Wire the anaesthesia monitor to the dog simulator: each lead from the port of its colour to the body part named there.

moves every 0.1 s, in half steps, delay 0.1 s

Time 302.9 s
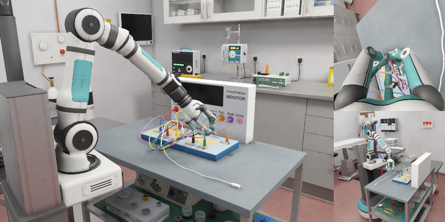C515 R546593542566575507430559540011t500488641i510496641m511509643r490510643l490496642e437490487

R552476562497440479500
R553486560496440480500
R556494563496440480500r512490491
R561504564496442480500
R565514568496442480500m488491491
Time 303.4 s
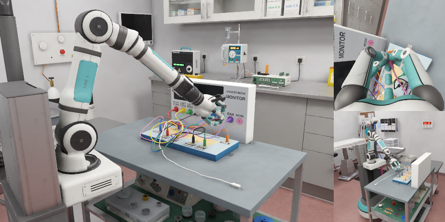C515 R559589559567564539431572501011t500488641i510496641m511509643r490510643l490496642e445492490

R570526572497442479500
R568538571497446479500
R559542560498460485500
R546542548499474492500
R532534533501486496500t500507497i488504493m488488490r512489491l513505492
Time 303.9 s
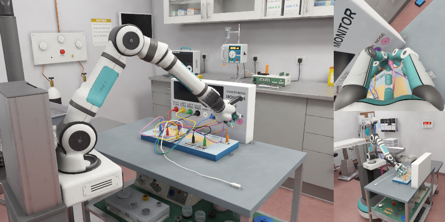C515 R577598580550556567453582467011t500488641i510496641m510510643r489510643l490496642e472506501

R521526519
R509512508
Rr512489490
Rl514505491
Ri488505492
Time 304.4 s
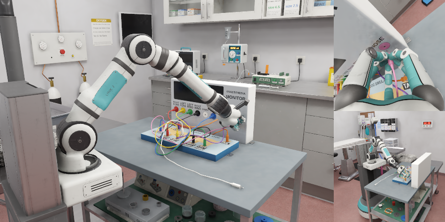C515 R581602584548555569456583465011t500488642i510496641m511509643r490510643l490496642e476510504

hold
R500498500
R500498503501498498500
R503498508
R511498512
R512498513
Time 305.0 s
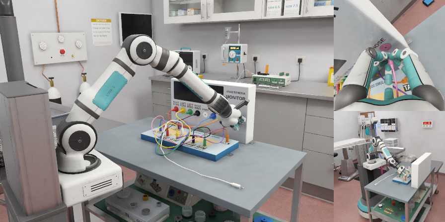C515 R582602586547554570456583465011t500488642i510496641m511509643r490510643l490496642e477511504

R509498511
R506496505
hold
R502498501i488504492
hold
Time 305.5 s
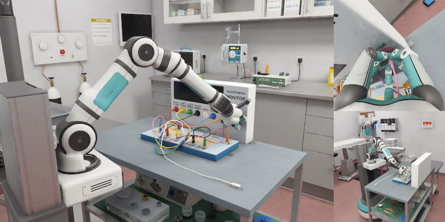C515 R583602588547554570456583465011t500489642i510496641m511509643r490510643l490497642e478512505

Rt500507495i487504491m487487488r512488489l515505489
Rt500517487i475508478m479477475r520477476l527509476
R502498501t500524480i467511466m474470462r525471464l534511464
R508498507t500523480r525471464l534511464
R514498515i467511466
